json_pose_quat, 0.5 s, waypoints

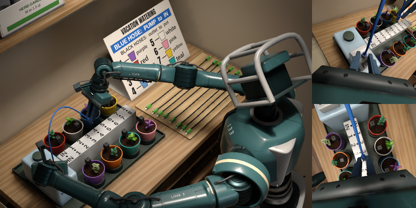R 650 26 177, 16 31 -94, 91 -42 2, 13. L 665 274 162, 33 -64 -70, -89 -46 0, 23. Base. Camera -51 1142 1488, 26 -67 -69, -93 -37 1
{"right": {"position": [0.650, 0.026, 0.177], "rotation": [0.089, -0.829, -0.530, -0.154], "gripper": 0.013}, "left": {"position": [0.665, 0.274, 0.162], "rotation": [0.203, 0.787, -0.477, 0.333], "gripper": 0.023}, "base": [0.000, 0.000, 0.000]}

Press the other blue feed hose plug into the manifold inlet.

{"right": {"position": [0.652, 0.034, 0.177], "rotation": [0.094, -0.838, -0.512, -0.165], "gripper": 0.000}, "left": {"position": [0.659, 0.281, 0.174], "rotation": [0.204, 0.788, -0.479, 0.329], "gripper": 0.022}, "base": [0.000, 0.000, -0.001]}
